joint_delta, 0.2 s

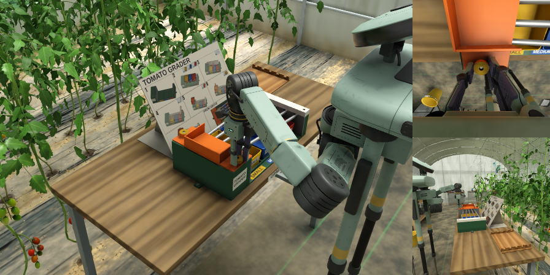R joints -111 105 59 131 57 102 -27, 455 191 145, 0 0 -100, -2 -100 0, 28. Torso joints 608. Base. Camera -114 1033 957, 51 -62 -59, -77 -64 0

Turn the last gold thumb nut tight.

R506496496499501507799494 T499 B500500500
